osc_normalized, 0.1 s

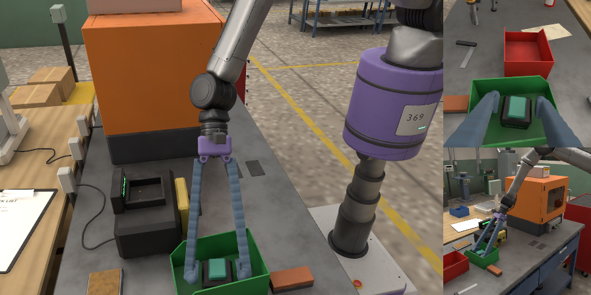R 515 -770 60, 60 -10 -79, -15 -99 0, 87. Camera 975 -858 700, -82 17 -55, 20 98 0

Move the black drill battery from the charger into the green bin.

[-0.005, -0.001, 0.013, 0.000, 0.000, 0.000, 0.08]
